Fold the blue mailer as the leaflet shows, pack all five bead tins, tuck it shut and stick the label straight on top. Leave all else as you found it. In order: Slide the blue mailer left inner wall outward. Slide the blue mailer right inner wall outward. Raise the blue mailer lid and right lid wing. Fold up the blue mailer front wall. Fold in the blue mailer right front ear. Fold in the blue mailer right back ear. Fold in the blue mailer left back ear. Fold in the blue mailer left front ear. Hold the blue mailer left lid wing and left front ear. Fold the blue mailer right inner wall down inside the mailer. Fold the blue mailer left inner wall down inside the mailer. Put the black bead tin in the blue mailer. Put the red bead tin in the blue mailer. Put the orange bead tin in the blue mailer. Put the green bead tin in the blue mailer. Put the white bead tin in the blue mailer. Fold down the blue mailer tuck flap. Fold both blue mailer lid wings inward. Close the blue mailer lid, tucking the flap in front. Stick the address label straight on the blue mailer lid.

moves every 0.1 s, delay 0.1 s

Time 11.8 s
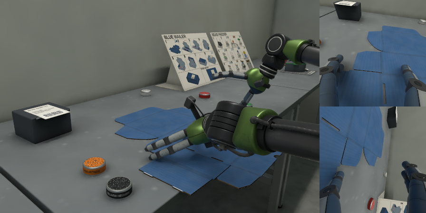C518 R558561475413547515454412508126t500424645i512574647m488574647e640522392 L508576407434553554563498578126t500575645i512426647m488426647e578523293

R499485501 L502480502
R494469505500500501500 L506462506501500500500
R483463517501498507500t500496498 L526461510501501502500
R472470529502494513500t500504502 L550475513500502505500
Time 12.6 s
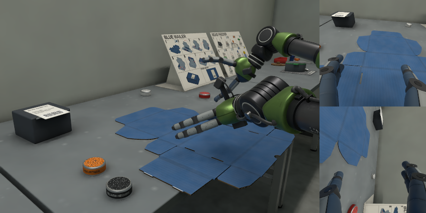C518 R546549486405530508470405504126t500423645i512574647m488574647e633519406 L528565413433549555565503576126t500575645i512426647m488426647e578522287

R472496532502494516500t500501500 L552498510
R485497517501497509500 L529498505
hold
L502499498500500500500
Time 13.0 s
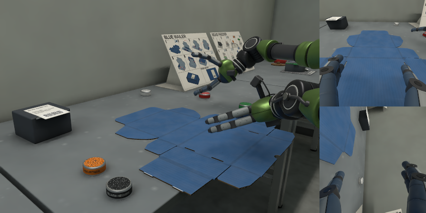C518 R535548499400509500491400500126t500425645i512574647m488574647e627512422 L547564417432545557567507574126t500575645i512426647m488426647e575522287

hold
L500500499
hold
hold
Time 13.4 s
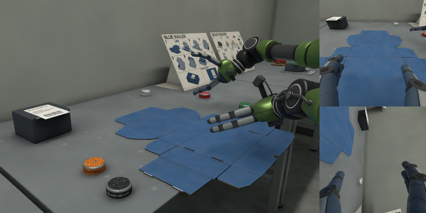C518 R535547499400509500491400500126t500425645i512574647m488574647e626512422 L547564417432545557567507574126t500575645i512426647m488426647e575522287

B493499500
B479496500
B466493500
B463492500
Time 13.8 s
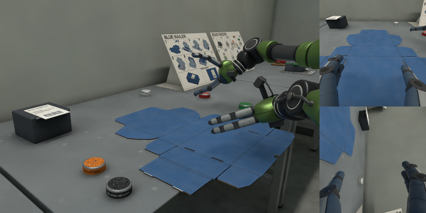C518 R536549498400509500491400501126t500425645i512574647m488574647e629512420 L549565416432546557567507574126t500575645i512426647m488426647e578522285

B472494500
hold
hold
hold
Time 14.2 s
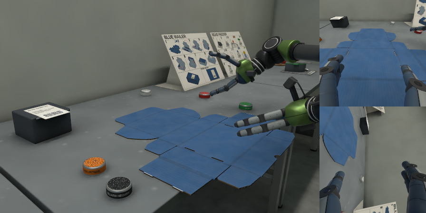C518 R550546491400508500492400500126t500425645i512574647m488574647e640512415 L563563409431544558567508574126t500575645i512426647m488426647e588522280

hold
hold
hold
hold
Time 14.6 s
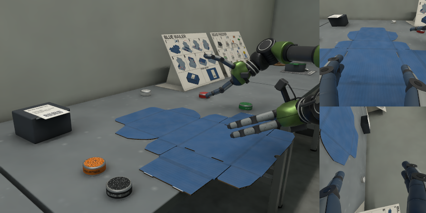C518 R546548493400509500491400500126t500425645i512574647m488574647e639512415 L559564411432546557567507574126t500575645i512426647m488426647e587522280

hold
hold
hold
hold
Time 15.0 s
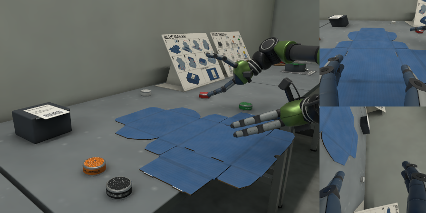C518 R547548492400509500491400500126t500425645i512574647m488574647e639512415 L560564410432545557567507574126t500575645i512426647m488426647e588522280

R501498498
hold
R501510498 L501511498
R501526498 L502527498
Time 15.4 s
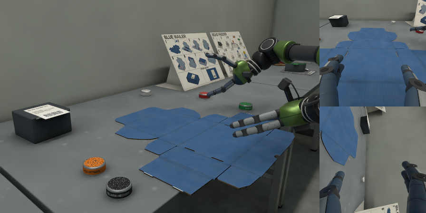C518 R547547492400509500491400500126t500425645i512574647m488574647e639512415 L560564410432545557567507574126t500575645i512426647m488426647e587522280

R501530498 L502535498
L502530498
R501506499 L502523499
L502518499
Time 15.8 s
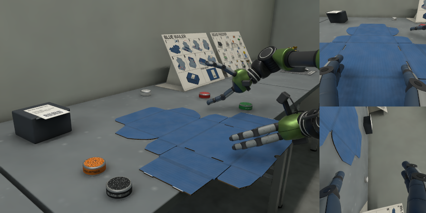C518 R547556492400508500492400500126t500425645i512574647m488574647e639512416 L560573410432545557567507574126t500575645i512426647m488426647e587522282

L501514499
hold
R494501494500495499500
R486503486501489499500 Lm500499500
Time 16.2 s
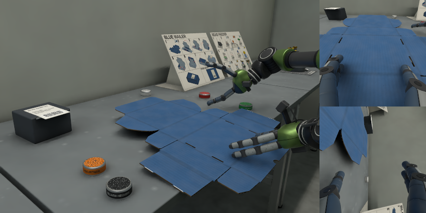C518 R548556491400509500491400500126t500425645i512574647m488574647e639512416 L561578410432545558567507574126t500575646i512426647m488426647e587522284

R479503478501483499500
R476504474500481499500
R475503474500480499500
R475503475500481499500
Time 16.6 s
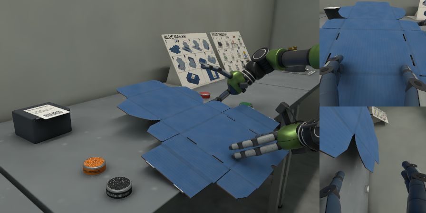C518 R542557485402510485491400498126t500425645i512574647m488574647e634508421 L561578410432545558567507574126t500575646i512426647m488426647e587523284

R474502475500485499500
R474501475
R473500475
R473499476 Lt500501500m500500499
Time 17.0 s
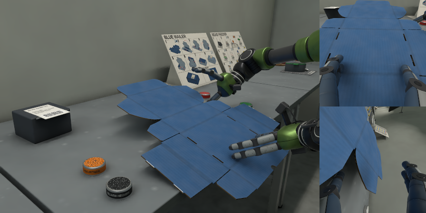C518 R533558477406510467490401497126t500425645i512574647m488574647e626501427 L561578410432545558567507574126t500575646i512426647m488426647e587523284

R479499482
R488499489
hold
hold
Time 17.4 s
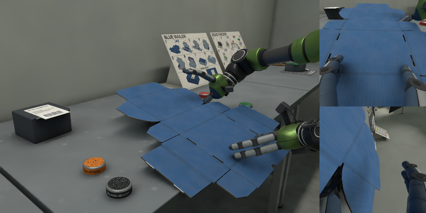C518 R526558470406511466490401497126t500425645i512574647m488574647e623502424 L561578410432545558567507574126t500575646i512426647m488426646e587523284

Lt500500499
hold
Lm500500501
hold
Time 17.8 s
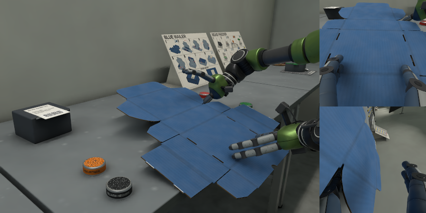C518 R526559470406511466490401497126t500425645i512574647m488574647e623502424 L561578410432545558567506574126t500575645i512426647m488426646e587523284

L500501498
L500498498
L500493499
L499487500t500500501
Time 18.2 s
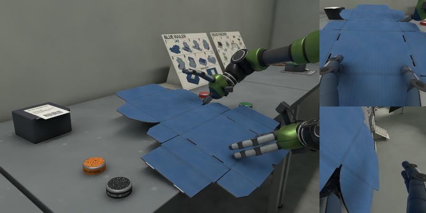C518 R526559470406511466490401497126t500425645i512574647m488574647e623502424 L561578410432545558567507574126t500575645i512426647m488426647e587523283

L496483503
L489484509
L482489515
L476494520
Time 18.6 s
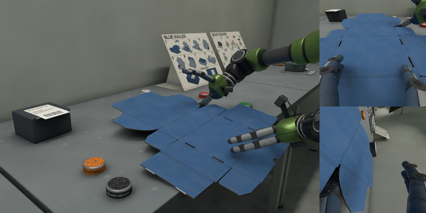C518 R526559470406511466490401497126t500425645i512574647m488574647e623502424 L559574411432545557567507574126t500576646i512426647m488426647e587523283

L476499520
L483503513
L492507506
L498512500
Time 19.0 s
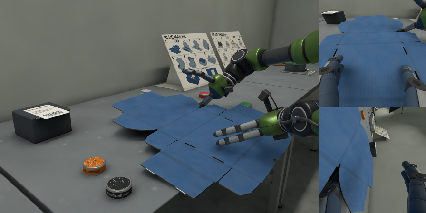C518 R526559470406511466490401497126t500425645i512574647m488574647e623502424 L551573418432545557567507574126t500576646i512426647m488426647e587523290

L501514499
L501516499
L501517498
Rt500501501 L500516498m500501500
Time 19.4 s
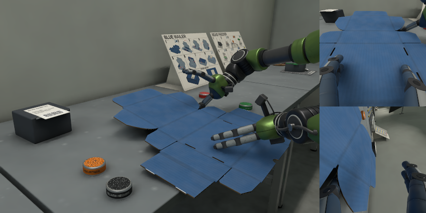C518 R526559470406511466490401497126t500424645i512574647m488574647e623502424 L551576418432544558567506574126t500575646i512426647m488425647e587523292

L500514497t500501499
Rt500503502 Lm500503501
Rt500504502 Lm500504501
Rt500505502 Lt500503498m500505502
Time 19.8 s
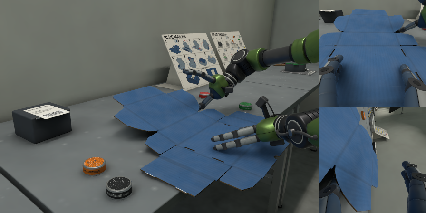C518 R526559470406510466490401497126t500422645i512574647m488574647e623502424 L551577419432543559568505573126t500573646i512426647m488423645e587523292

R498494500500500502500 Lt500504498m500506502
R496480499498500507500 Lm500507503
R498467496496500513500t500504502 Lt500505498m500508503
R511463491494497517500
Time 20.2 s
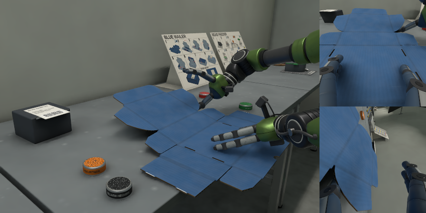C518 R526557470406508467492400498126t500424645i512574647m488574647e624502424 L551576419432543559567506574126t500573646i512426647m488423645e587523292

R526466484493493518500t500505502 Lt500505498m500509503
R537468478493489516500 Lm500509504
R542470472494487512500 Lm500509504
R545474467496486507500 Lt500504499
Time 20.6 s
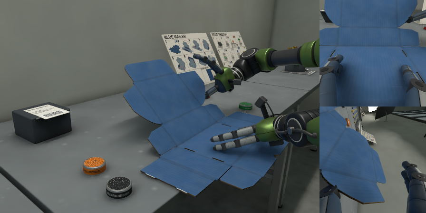C518 R532545466409488461511401504126t500425645i512574647m488574647e630507420 L550577419431544558567506574126t500575645i512426647m488424646e587523292

R544480463499486502500t500504501
R538490462503487494500 Lm500508503
R528499465507489488500t500502501 Lm500508503
R517507471510492483500 Lt500502499
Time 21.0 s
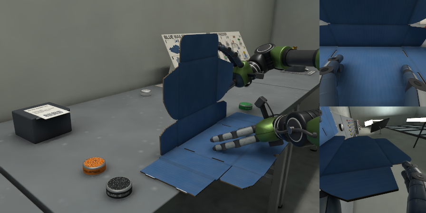C518 R547537455416485448514401508126t500428646i512574647m488574647e638514411 L550577418431543558566506575126t500576645i512426647m488426647e587523292

R509512476512495482500t500499500
R505516479511498483500
R505518481509499486500t500498499 Lt500501499
R503514488t500497499
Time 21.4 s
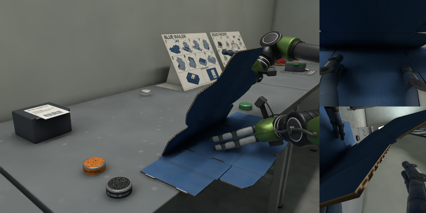C518 R552541446419508442494400495126t500429647i512574647m488574647e641517404 L550577418431544558566506575126t500577645i512426647m488426647e587523293

R502507494502499496500t500496498
R500503499t500495498 Lt500500501
R500501500500500499500t500495498
Rt500495498 Lt500499500
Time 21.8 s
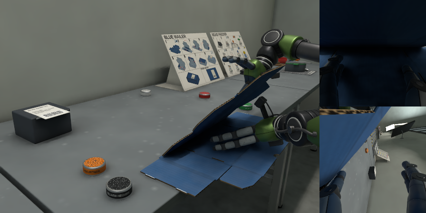C518 R553544442420517442487401490126t500428647i512574647m488574647e642518401 L550577418431544557566506575126t500577645i512426647m488426647e587523293

Lt500499500
Rt500496498
Rt500496498 Lt500499500
Rt500496498 Lt500499500
